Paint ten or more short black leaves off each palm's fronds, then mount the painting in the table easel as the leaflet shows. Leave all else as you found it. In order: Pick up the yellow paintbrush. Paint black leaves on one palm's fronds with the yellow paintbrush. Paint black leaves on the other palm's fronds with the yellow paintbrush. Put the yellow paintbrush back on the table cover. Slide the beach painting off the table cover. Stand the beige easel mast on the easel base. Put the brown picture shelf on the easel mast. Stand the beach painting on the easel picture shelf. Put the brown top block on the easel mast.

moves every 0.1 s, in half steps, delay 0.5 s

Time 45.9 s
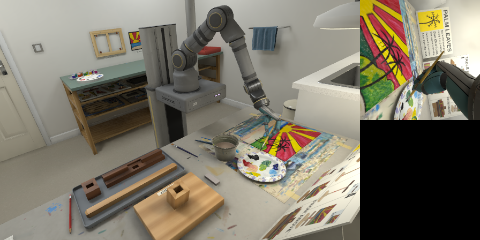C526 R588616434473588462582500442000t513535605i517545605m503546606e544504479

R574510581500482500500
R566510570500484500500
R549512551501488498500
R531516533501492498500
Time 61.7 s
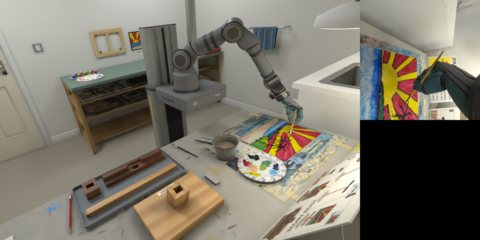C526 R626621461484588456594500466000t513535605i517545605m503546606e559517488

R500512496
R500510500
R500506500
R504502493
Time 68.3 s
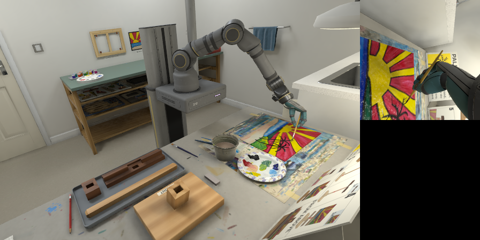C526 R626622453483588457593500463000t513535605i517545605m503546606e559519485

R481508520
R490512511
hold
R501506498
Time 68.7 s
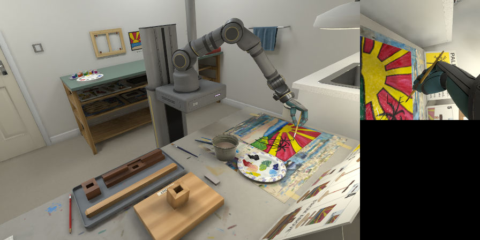C526 R625620453482588457593500463000t513535605i517545605m503546606e558516486

R504500491
R507500481500502500500
R509500473
R508498470
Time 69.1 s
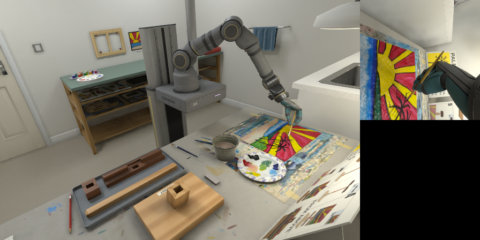C526 R622622457482588457593500463000t513535605i517545605m503546606e558516487

R505490476
R501482480500502500500
R488482483500504500500
R472488480500506500500
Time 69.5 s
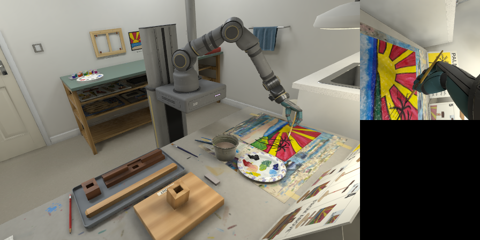C526 R623622455482588457593500462000t513535605i517545605m503546606e558517486

R448490470500510500500
R427488458500512500500
R410486447500516500500
R403484443500518500500
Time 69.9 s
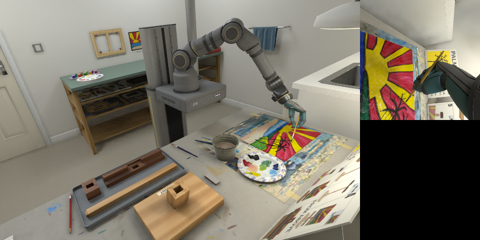C526 R624620451482588457592500461000t513535605i517545605m503546606e558516485

R399484442500520500500
R399486442500520500500e459468475
R403492443500518500500e460476472
R410500447500516500500
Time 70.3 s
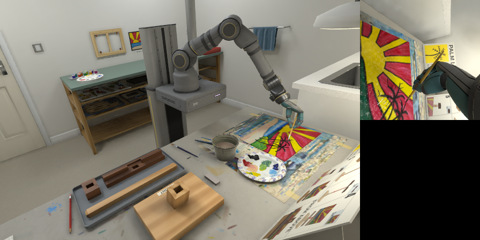C526 R614619445479588458590500456000t513535605i517545605m503546606e553511483

R427510458500514500500
R444518468500510500500
R463524480502508501500
R476526486
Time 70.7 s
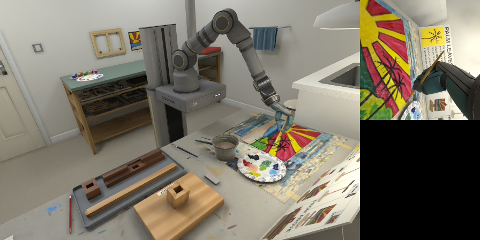C526 R596616435475588461584500445000t513535605i517545605m503546606e546505479

R488522492
R495516497
R498508499
hold
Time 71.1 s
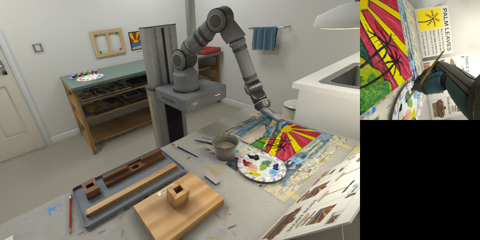C526 R584618428472589463579500439000t513535605i517545605m503546606e543506475

hold
R500500500
hold
hold
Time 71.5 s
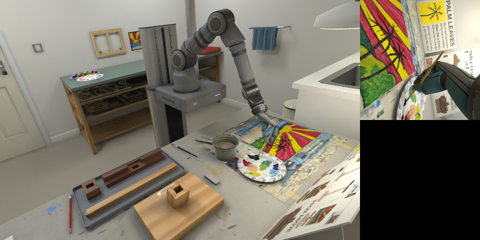C526 R581622427471589464578500438000t513535605i517545605m503546606e543508473

hold
R500496500
R504482502
R511468505500498500500
R537462520498492499500
R565470536500488500500
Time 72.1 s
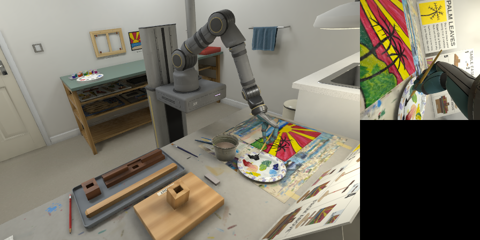C526 R582622427471589464578500438000t513535605i517545605m503546606e544508473

R592484554500484500500
R603498562500480500500
R609506565500478500500e539528521
R609510565500478500500e538534519
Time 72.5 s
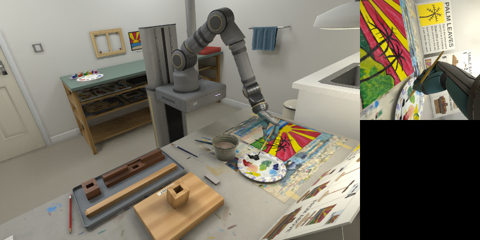C526 R584618428471588463579500439000t513535605i517545605m503546606e543505476

R601510561500480500500
R591510556501482498500
R567514540501488498500
R543518526501492498500
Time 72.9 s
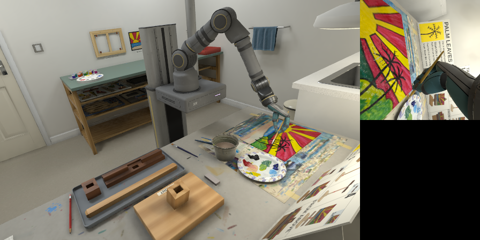C526 R601616438476588460586500449000t513535605i517545605m503546606e549507481

R521514512
R507506504
hold
hold
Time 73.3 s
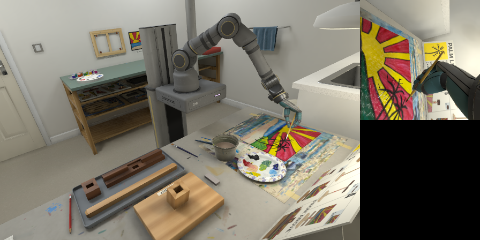C526 R618619448480588458591500458000t513535605i517545605m503546606e555513484

R498504499
R497510501
R497510501
R500506500
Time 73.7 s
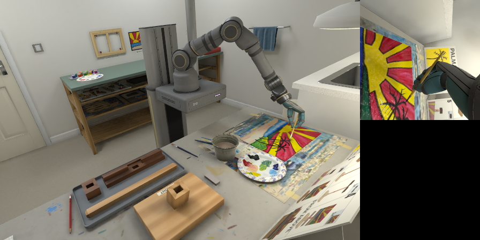C526 R621621450481589458591500460000t513535605i517545605m503546606e557516485

R507502495500498500500
R514500489
R520500483
R520498481
R515490483
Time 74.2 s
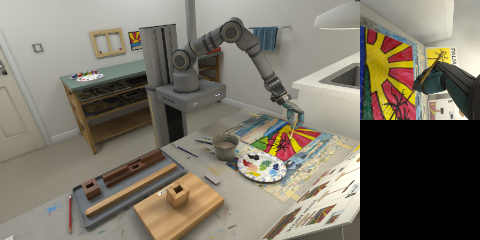C526 R621622450481589457592500460000t513535605i517545605m503546606e558517485

R506482487
R493484492
R479492497500502500500
R470500497500504500500
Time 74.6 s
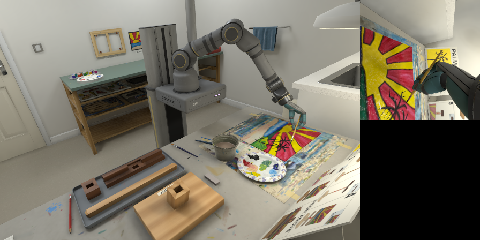C526 R624622448481588457592500461000t513535605i517545605m503546606e558519484

R470502498
R479508498
R488512501500502500500
hold
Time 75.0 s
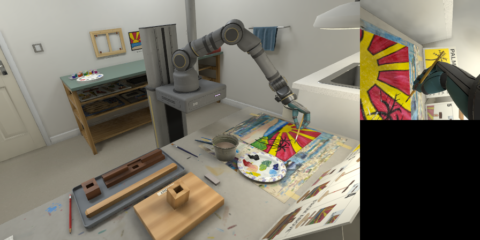C526 R625620446481588457592500460000t513535605i517545605m503546606e557518484

R500506500
R505502494
R513500487
R519498480500498500500
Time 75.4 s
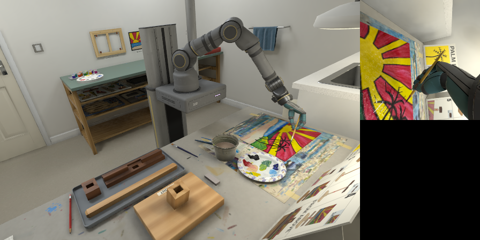C526 R620621446481588458591500459000t513535605i517545605m503546606e557517484

R520498478
R513490482
R505484485
R487480487500504500500
